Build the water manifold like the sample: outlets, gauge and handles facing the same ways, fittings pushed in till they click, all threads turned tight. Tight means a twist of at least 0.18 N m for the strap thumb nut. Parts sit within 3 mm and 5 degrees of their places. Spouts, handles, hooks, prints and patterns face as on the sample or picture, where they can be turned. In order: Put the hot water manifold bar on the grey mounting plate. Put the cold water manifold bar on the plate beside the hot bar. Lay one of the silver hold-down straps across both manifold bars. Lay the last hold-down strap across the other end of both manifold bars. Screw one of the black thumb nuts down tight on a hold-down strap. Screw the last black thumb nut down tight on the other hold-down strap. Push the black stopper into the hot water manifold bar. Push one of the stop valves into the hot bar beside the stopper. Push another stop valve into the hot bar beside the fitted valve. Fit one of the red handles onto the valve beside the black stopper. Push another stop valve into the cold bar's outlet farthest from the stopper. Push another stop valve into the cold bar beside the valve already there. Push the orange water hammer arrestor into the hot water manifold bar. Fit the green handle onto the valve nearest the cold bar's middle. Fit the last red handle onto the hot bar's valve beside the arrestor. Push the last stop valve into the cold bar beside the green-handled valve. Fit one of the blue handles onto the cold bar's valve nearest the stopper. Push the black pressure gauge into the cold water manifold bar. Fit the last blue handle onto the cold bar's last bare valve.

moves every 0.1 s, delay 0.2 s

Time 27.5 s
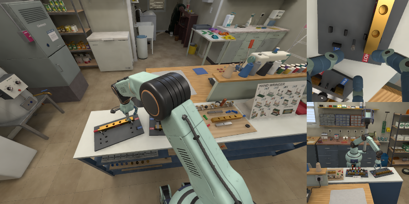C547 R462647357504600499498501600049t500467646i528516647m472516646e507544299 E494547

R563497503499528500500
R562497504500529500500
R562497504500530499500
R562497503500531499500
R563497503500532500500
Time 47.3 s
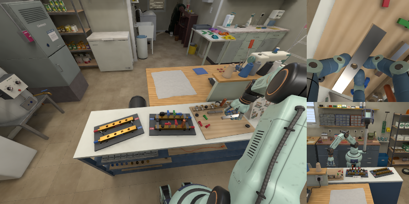C547 R635646354501600501485499599018t500479646i512510644m488510644e587535296 E494547

R441492495499489500500
R438503495499488500500
R437506494499487500500
R437506494500487501500
R437505494500487501500
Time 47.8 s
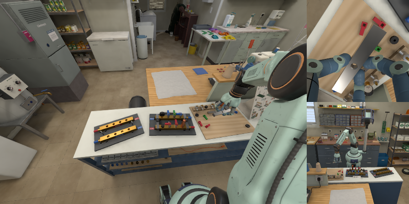C547 R608631352501600499468501595018t500479646i512510644m488510644e571523288 E494547

R437506494499486501500
R438506495499485500500
R438506495499485500500
R438506495499485501500
R437505494500484501500
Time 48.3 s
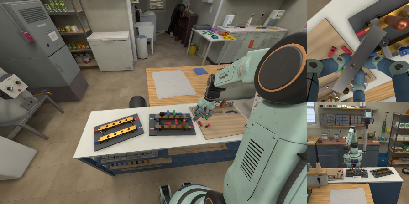C547 R573634349502600499444502583018t500479646i512510644m488510644e557518283 E494547

R437505494500483501500
R438506495499483500500
R437507495499483500500
R438506495500484500500
R437506495500483501500
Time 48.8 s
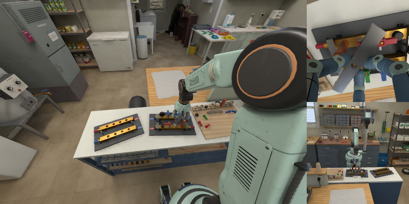C547 R539637346503600499422503562018t500479646i512510644m488510644e546517283 E494547

R437506494499483501500
R438506495499484500500
R437506495500484500500
R437507494500484500500
R438506494500484500500
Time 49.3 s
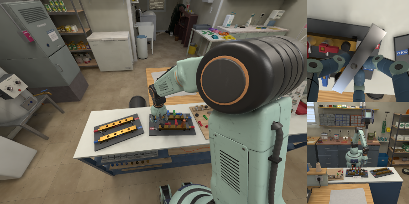C547 R505641343505600499406505535018t500479646i512510644m488510644e532521286 E494547

R437506495500484501500
R438506495500484501500
R438506494500485500500
R437506494500486500500
R437507494500486500500
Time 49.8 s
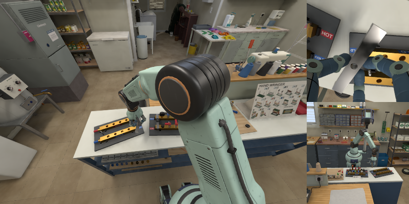C547 R471644340506600500400506505018t500479646i512510644m488510644e515530289 E494547

R437507495500486500500
R438506495500487500500
R439506494500489501500
R440506494500490501500
R446506495501491501500i496493497m504494497
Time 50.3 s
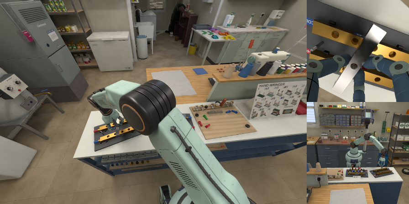C547 R437647337507600501403507479018t500479646i512510644m488510644e495546290 E494547

R454507497501492501500
R469512498500495500500i495494497m505495497
R484517499500498500500
R494512500
hold
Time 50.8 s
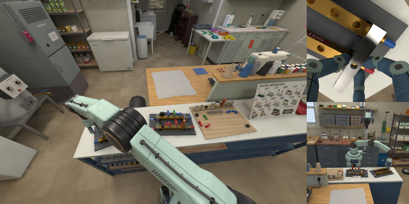C547 R410652335507600502407507464018t500479646i512510644m488510644e478571289 E494547

R500500500
R500500500500500501500
hold
hold
R500502498501499498500
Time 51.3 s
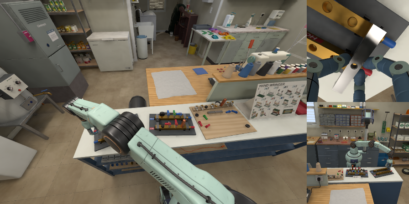C547 R409655334506600503407507464018t500479646i511510644m489510644e477574289 E494547

R499506495502499497500
R499507496
R500507498
R501507500
R500509500
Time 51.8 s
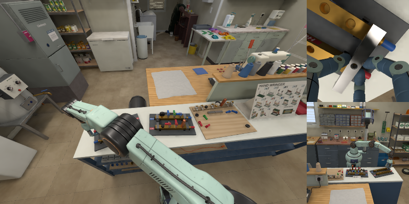C547 R408657333509600504408510463018t500479646i511510644m489510644e476575288 E494547

R500510500
R500510500
R500510500
R500509500
R500505500
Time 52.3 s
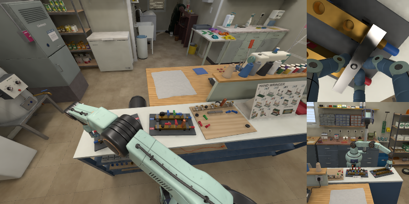C547 R409662333509600504408510463018t500479646i511510644m489510644e475577288 E494547

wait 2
R500501500t500509496i497495497m502495498
Rt500503498i503499500m496499500
Rt500496500i510503503m490503503
Rt500493500i512504503m488504503
Rt500493500i513504503m488504503
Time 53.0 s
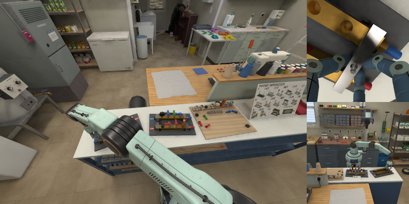C547 R408664333509600504408510463018t500479646i511510644m489510643e475579288 E494547

Rt500496500i507502501m494502501
hold
Ri504500501
hold
Rt500501500i504500501m497500501
Ri505500501
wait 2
R500488500i505499501m497499501
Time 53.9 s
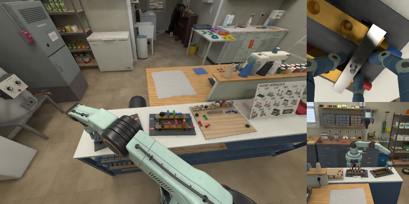C547 R408665333509600504408510463038t500473646i522514646m477514646e475579288 E494547

R502474501i505499501
R507463502i502499500m499500500
R516459504500501500500i498500500m501500500
R532464508500505500500
R548475511500508500500
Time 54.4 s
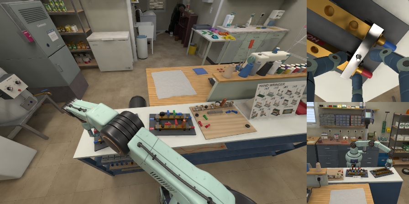C547 R411653334508600504408510463041t500473646i527513647m475513647e477572288 E494547

R557487513500510500500
R561495514499512500500
R561499514499513500500
R561500515500513500500
R561500515500514500500
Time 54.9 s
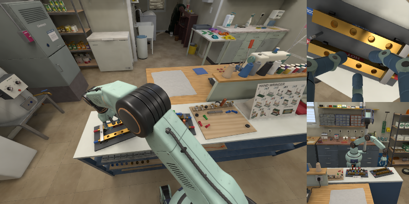C547 R439643340508600503402508480039t500473646i525513647m476513647e494547290 E494547

R561500515499515500500
R560500514499515500500
R561500515500516500500
R561500514500517500500
R562500514500517500500
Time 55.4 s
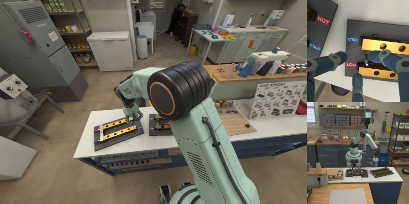C547 R472644348507600500400507507039t500473646i525513647m476513647e513534292 E494547

R560500515500516500500
R561500515500517500500
R560500514501518500500
R561500514501518500500
R561499515501517500500
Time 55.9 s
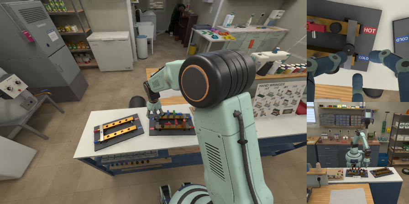C547 R505644355505600498408505539039t500473646i525513647m476513647e529528294 E494547

R561500514500517500500
R561500514500518500500
R560500515501518500500
R561501515501517500500
R561501514501516500500
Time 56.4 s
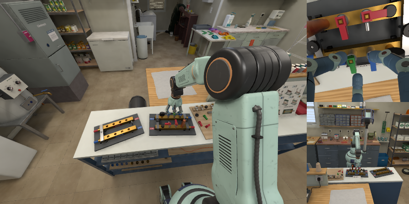C547 R539643363503600498426504567039t500473646i525513647m476513647e543527297 E494547

R560500514501516500500
R560500514501516500500
R561500514501516500500
R561500514501516500500
R562500515501515500500
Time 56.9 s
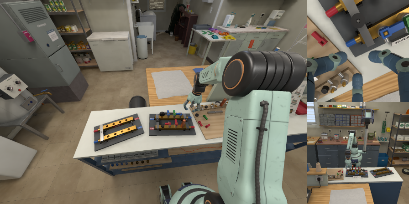C547 R572644371501600498450502587039t500473646i525513647m476513647e558531301 E494547

R562501515501514499500
R561501514501513499500
R560501514501513500500
R559505514501512500500
R556511513501510499500
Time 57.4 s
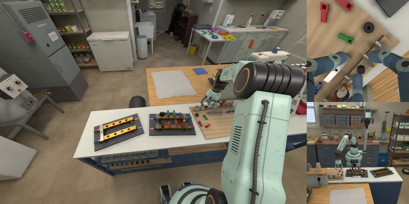C547 R606644378500600499475501597039t500473646i525513647m476513647e574540307 E494547

R544522510501508499500
R528532507501505499500
R514533504
R506527502
R501515500500500500500
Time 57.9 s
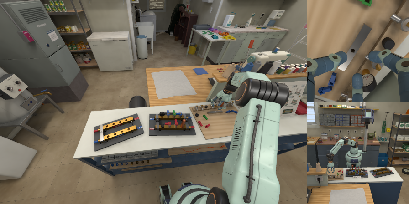C547 R628653383500600500490500599039t500473646i525513647m476513647e588558313 E494547

hold
hold
hold
R500509499
R500518499
R500521499
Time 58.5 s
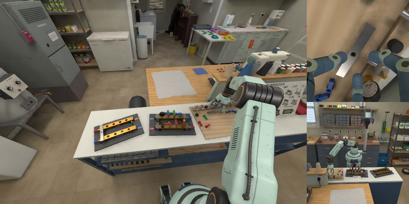C547 R630660384500600500490500600039t500473646i525513647m476513647e590563315 E494547

R500519500
R500515499
R500509500
R500504500
hold
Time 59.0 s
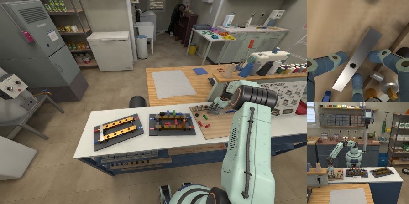C547 R630669383500600500490500600039t500473646i525513647m476513647e591567316 E494547

hold
Rt500505500i493497499m506497499
Rt500511500i489494499m511494499
Rt500511501m510495500
Rt500501499i497498498m504498498
Rt500504497i494496496m505496496
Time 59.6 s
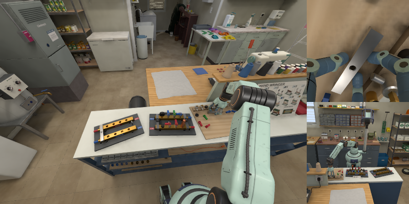C547 R630671384500600500490500600029t500477646i520511647m480511647e591568317 E494547

Rt500508494i491493493m509493493
R500498500t500508496i491494495
R500487500t500510496i492494496m509494496
R500474500m507494497
R498462500
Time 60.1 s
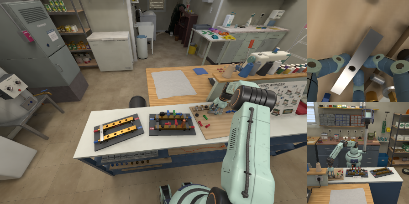C547 R630670383500600500490500600019t500479646i512509643m487509644e591568316 E494547

R493454498
R479454496500496500500
R463459493499492500500
R449474491499488500500
R441490490499485500500
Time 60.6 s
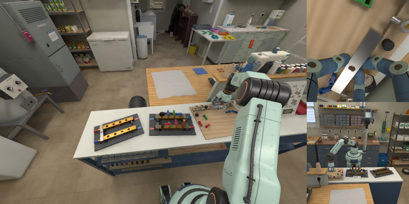C547 R625650383500600501488499599016t500479646i510509643m490509644e586554312 E494547

R438498489499483500500
R437500488499482500500
R437501488499480500500
R437501488499479500500
R438501488498479500500
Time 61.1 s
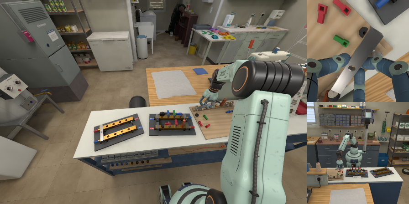C547 R594644377501600500461501592016t500479646i510509643m490509643e569538306 E494547

R438501488498478500500
R437501489499477500500
R438501489499478500500
R437500488499477500500
R438501488499477500500
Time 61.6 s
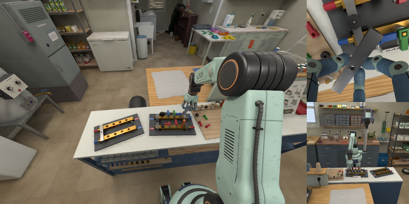C547 R563644371503600499430503571016t500479646i510509643m490509643e553531301 E494547

R437501488499477500500
R438501489500477500500
R437501489500477500500
R437501488499478500500
R438501488499479499500
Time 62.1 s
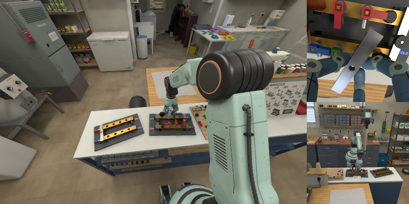C547 R526645364505600499405505531016t500479646i510509643m490509643e539529298 E494547

R438501488500479499500
R437501488500480500500
R438501489500482500500
R438502488500483500500
R441503488500485500500
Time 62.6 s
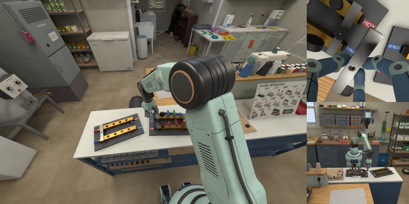C547 R491645358507600501401507491016t500479646i510509643m490509643e523533297 E494547

R448509490500487500500
R459516493500490501500
R476522496500494501500
R490523498
R498516499
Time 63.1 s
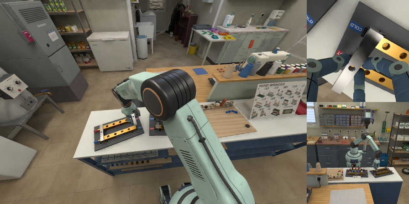C547 R464648353508600503406508466016t500479646i510509643m490509643e507542297 E494547

hold
hold
hold
R500500500503500500500
R499501499505500499500
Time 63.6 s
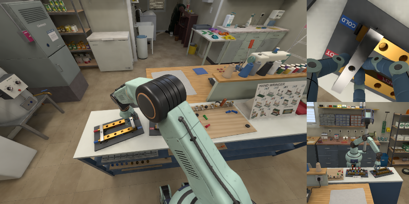C547 R459656352507600503407508463016t500479646i510509643m490509643e504545298 E494547

R499503498
R499506499
R500508500
R500509500
R500510500
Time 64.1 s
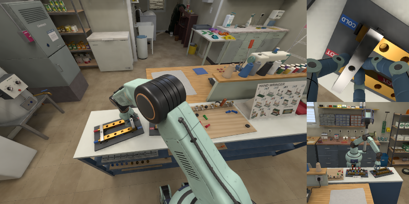C547 R459658352508599507408510463016t500479646i510509643m490509643e504545297 E494547

R500510500
R500510500
R500509500
R500506500
hold
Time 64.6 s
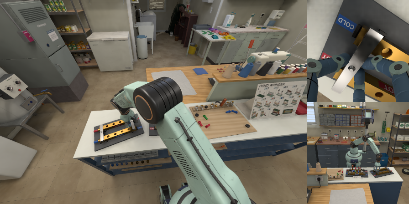C547 R459663352508599507408510463016t500479646i510509643m490509643e502548299 E494547

hold
Rt500508497i498496499m502495498
Rt500503498i504499501m496499500
Rt500496500i511503503m489503503
Rt500494500i513505503m487505503
Ri513505503m487505503
Ri512505503
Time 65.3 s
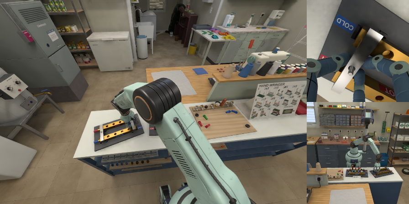C547 R459665352508599507408510463021t500477646i513510644m487510644e502549299 E494547

Ri512505503m497501501
Ri513505503
Ri513505503
Ri514505503
Ri515505504
Ri515505504
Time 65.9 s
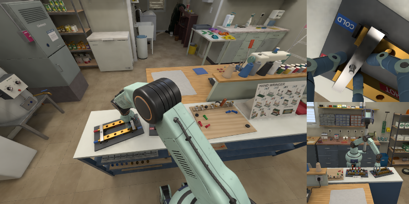C547 R459664352508599508407510463036t500472646i519512645m476514647e502549299 E494547

Ri516505504m500500499
Ri517506504
R501495497i518506504
R501483497i518506504
R505469498i518505503
R512459501i502500500
R525462505500501500500i491497498
R542470509500502500500i488496498m500500501
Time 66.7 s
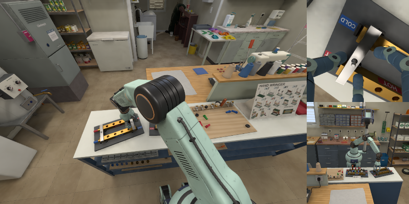C547 R460657352508599508407510463047t500472646i535518649m476514646e504544297 E494547

R555482511499502500500
R561493511499503501500i495498499
R563499512499504501500
R562500512499504500500
R563501511498503500500
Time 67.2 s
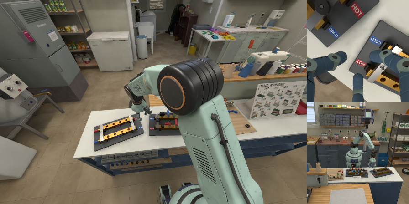C547 R483644356506600507406508467040t500472646i525514647m476514647e520531294 E494547

R563501511498503501500
R564501512499504501500
R563501512499505500500
R563501511499505500500
R562501511499504501500
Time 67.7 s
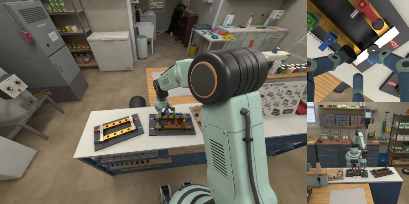C547 R514644362505600504404505472039t500472646i524513647m476514647e536527296 E494547

R563501512499504501500
R563501512499504501500
R563501511500503500500
R562501511500503500500
R562502512499504500500
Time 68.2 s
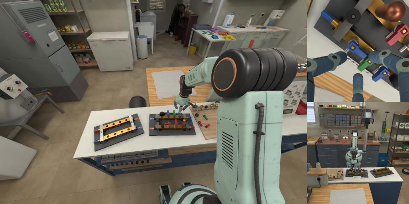C547 R552645368502600501402502481039t500472646i524513647m476514647e550529299 E494547

R561507511499503500500
R553516510500502500500
R539528507500502500500
R523534504
R510532502
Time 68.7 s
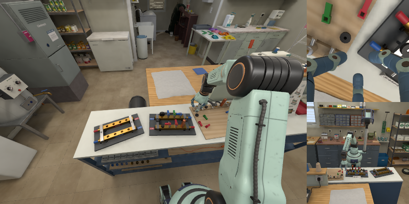C547 R584648374500600500401500486039t500472646i524513647m476514647e565536305 E494547

R502521501
R500509500
hold
hold
hold
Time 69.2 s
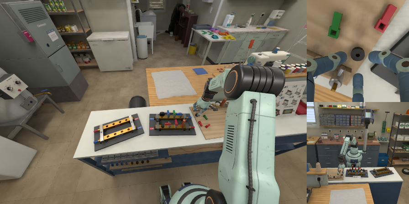C547 R591661375501600500401501487039t500472646i524513647m476514647e570544311 E494547

hold
R499507501500500501500
R499515501
R499519501
R499518501
R500513500
